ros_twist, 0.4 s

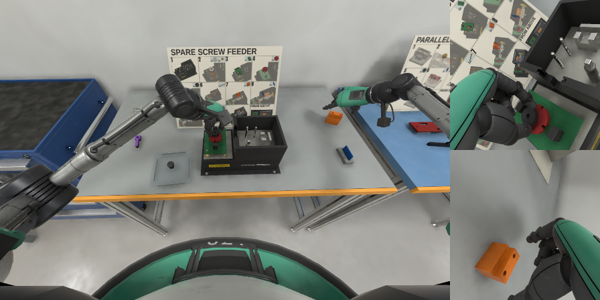R 624 -478 970, 47 -32 -82, 40 91 -12, 63, tips 15 -7 124, 15 100 126, 6 43 74, -10 40 66, -21 39 59. L 442 32 1031, 2 0 -100, -87 48 -1, 3, tips 5 -34 125, 26 -60 126, 6 -44 73, -10 -42 64, -21 -40 58. Base. Head 0 52. Camera 86 -1 1414, 60 0 -80, 0 -100 0

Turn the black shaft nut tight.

right_twist: {linear: {x: 0.000, y: 0.000, z: 0.000}, angular: {x: 0.00, y: 0.00, z: 0.00}}
right_gripper: {position: 0.063}
right_thumb: {thumb_x: 0.000, thumb_y: 0.000, thumb_z: 0.000}
right_index: {index_x: 0.000, index_y: 0.000, index_z: 0.000}
right_middle: {middle_x: 0.000, middle_y: 0.000, middle_z: 0.000}
right_ring: {ring_x: 0.000, ring_y: 0.000, ring_z: 0.000}
right_little: {little_x: 0.000, little_y: 0.000, little_z: 0.000}
left_twist: {linear: {x: 0.000, y: 0.000, z: 0.000}, angular: {x: 0.00, y: 0.00, z: 0.00}}
left_gripper: {position: 0.005}
left_thumb: {thumb_x: -0.024, thumb_y: 0.031, thumb_z: 0.005}
left_index: {index_x: 0.021, index_y: -0.028, index_z: 0.007}
left_middle: {middle_x: 0.000, middle_y: 0.000, middle_z: 0.000}
left_ring: {ring_x: 0.000, ring_y: 0.000, ring_z: 0.000}
left_little: {little_x: 0.000, little_y: 0.000, little_z: 0.000}
cmd_vel: {linear: {x: 0.000, y: 0.000}, angular: {z: 0.000}}
head: {pan: 0.00, tilt: 0.00}
